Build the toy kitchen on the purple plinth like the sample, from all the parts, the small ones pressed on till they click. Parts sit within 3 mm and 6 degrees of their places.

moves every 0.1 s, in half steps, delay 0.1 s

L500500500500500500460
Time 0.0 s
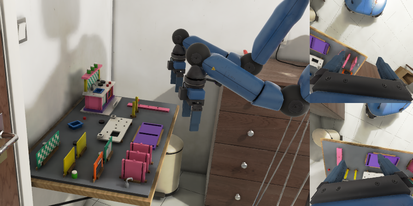C523 R536642628500600500516500401094e609600601 L540628512500600500516500401094e614595494

R508500493 L509504495500500500460
R518502485 L521510488500500500460
R537504467 L543522473
R557508448 L565530458
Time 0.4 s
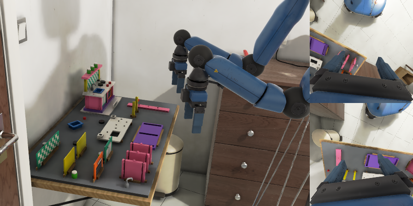C523 R539643626500600500516500401094e611601600 L543630510500600500516500401087e616596493

R572508436 L583534449500500500460
R576508430 L589534447500500500460
R578510430 L588538445
R577512432 L587540448
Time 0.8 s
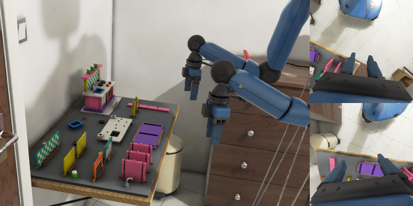C523 R554645612500600500516500401094e627605593 L561638499499600500516500401029e634603487

R575514433 L587540448
R573514434 L585538448
R568518438 L587538448
R559526448 L586540446
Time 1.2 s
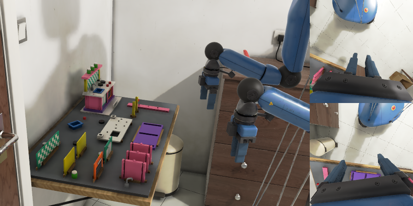C523 R570648597500600500516500401094e646606589 L580646487500600500516500401025e655607483

R540530464 L581542450
R517530483 L573546455
R504524494 L552546467
R500516500 L528542483
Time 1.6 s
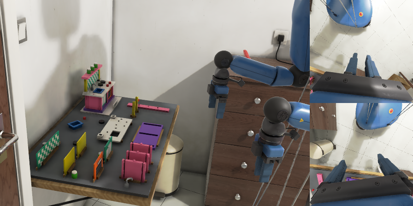C523 R578654590500600500516500401094e657605589 L598656476500600500516500401025e675605485

R498508501 L511530494
R498504501 L501518497
R500502500 L500510500
L500504500
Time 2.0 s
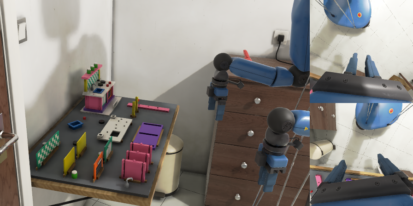C523 R578656590500600500516500401094e657605589 L599662475500600500516500401025e679604486

L500502500
L500502500
hold
hold
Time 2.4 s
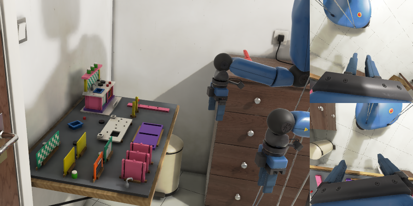C523 R578656590500600500516500401094e657605589 L599663475500600500516500401025e679604486

hold
B501499499
B505498497
B510496494
B515493491
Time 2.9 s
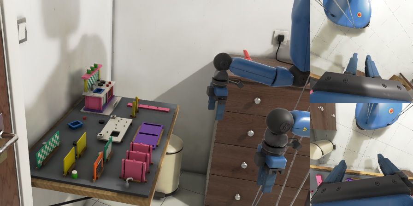C523 R577656591500600500515500401094e657605590 L598663476500600500515500401025e678604486

B519490488
B524489486
B528487483
B531485481
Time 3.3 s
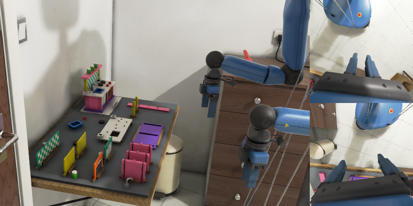C523 R569656598500600500512500401094e650605593 L586663481500600500512500401025e667604489

B534483479
B536483478
B538482476
B540480475
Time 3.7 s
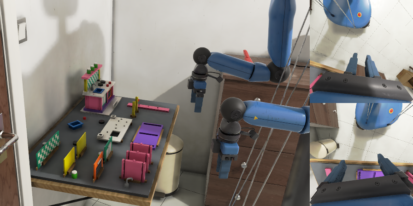C523 R557656609500600500505500400094e637605598 L566663492500600500505500400025e648604494

B542479474
B543479473
B542479473
B541480474
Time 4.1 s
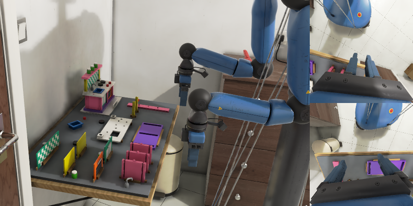C523 R543656624500600500497500400094e623605607 L542663507500600500497500400025e625604502

B541480475
B539481476
B537482477
B534484478
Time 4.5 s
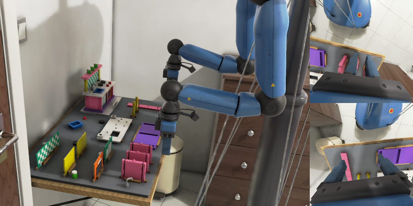C523 R531656640500600500489500401094e609605617 L521663523500600500489500401025e603604511

B532485480
B528486483
B524488485
B520491488
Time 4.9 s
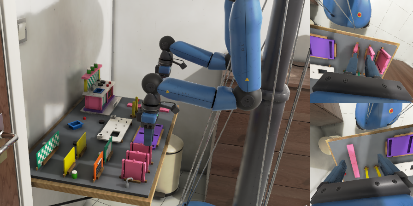C523 R523656652500600500483500401094e599605625 L506663536500600500483500401025e587604520

B516493490
B511495493
B506497496
hold
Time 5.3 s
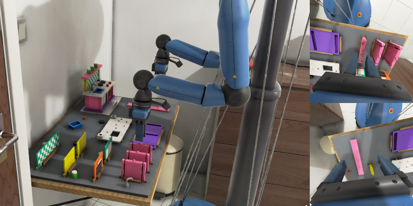C523 R519656658500600500481500402094e594605629 L499663542500600500481500402025e578604525

hold
hold
hold
hold
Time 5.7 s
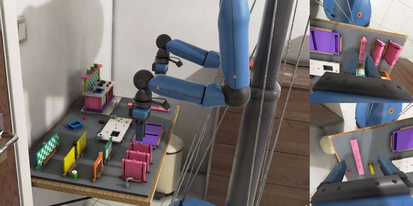C523 R520656658500600500481500402094e594605629 L500663542500600500481500402025e578604525

hold
hold
hold
L500498500
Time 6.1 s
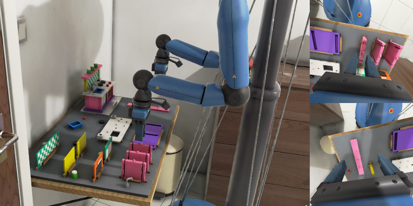C523 R519656658500600500481500402094e594605629 L499663542500600500481500402025e578604525

hold
L498500501
hold
hold
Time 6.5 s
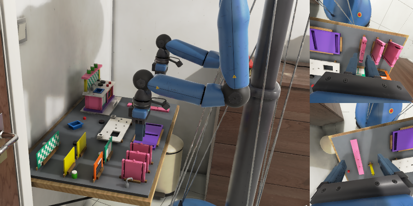C523 R519656658500600500481500402094e593605629 L499663542500600500481500402025e578604525

L506510498
L510522494500498500500
L510538494
L507550496501498502500
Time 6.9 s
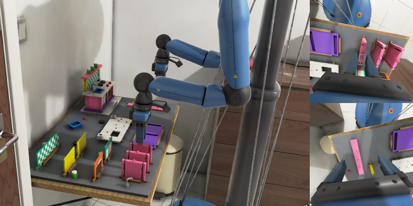C523 R519656658500600500481500402094e593605629 L501666542500600500481500402025e579604525

L503544497
L500530500
L498514501
L500504500
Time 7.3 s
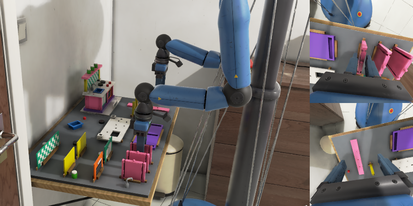C523 R519656658500600500481500402094e593605629 L501675541499600500482500402025e579604525

hold
L502500499500500500474
hold
hold
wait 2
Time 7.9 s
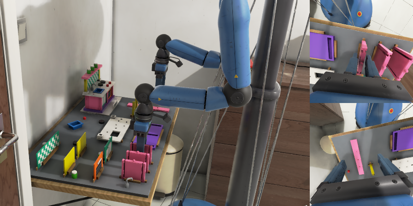C523 R519656658500600500481500402094e593605629 L501675541499600500482500402021e579604525

hold
hold
hold
L500482500
L498464501
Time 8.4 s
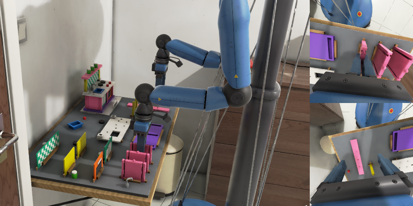C523 R519656658500600500481500402094e593605629 L501675541499600500482500402011e579604525

L500438503
L502420509
L505434533
L509462562
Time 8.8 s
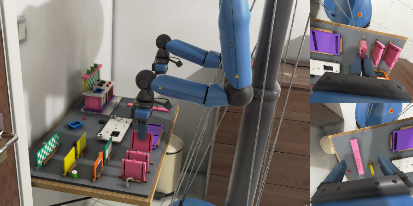C523 R519656658500600500481500402094e593605629 L502660543499600500482500402011e580603525

L513488584500500500500
L515504599501500502500
L516510603501500502500
L514508604
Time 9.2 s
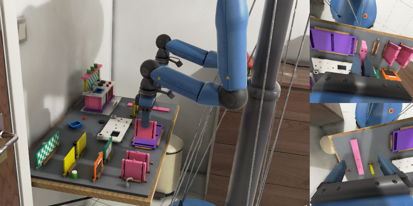C523 R519656658500600500481500402094e593605629 L505658562498600500482499402011e574604520

L516508606501500502500
L516510606
L517510605
L516508606503500500500
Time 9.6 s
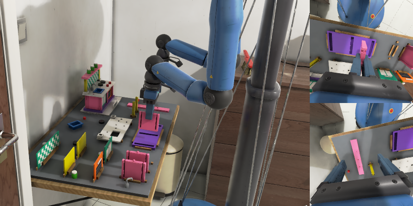C523 R519656658500600500481500402094e593605629 L508660585497600500482499402011e563606523

L516508606
L516510603501500502500
L515518593
L512526580501500502500
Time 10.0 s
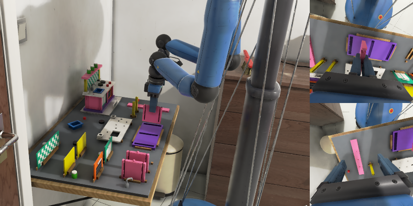C523 R519656658500600500481500402094e593605629 L512663607496600500482499402011e554606535

L507530550
L502528520
L500522503
L502512499
